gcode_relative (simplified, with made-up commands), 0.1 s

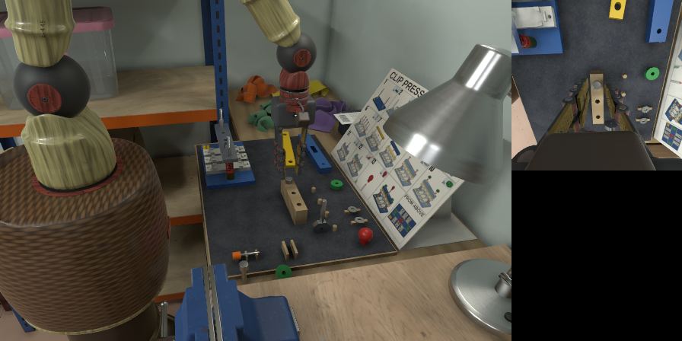R 509 22 60, 0 0 -100, 100 4 0, 31. Camera 309 -720 551, 13 83 -55, 99 -15 0

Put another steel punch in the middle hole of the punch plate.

G91 G1 X0.1 Y0.2 Z-6.5
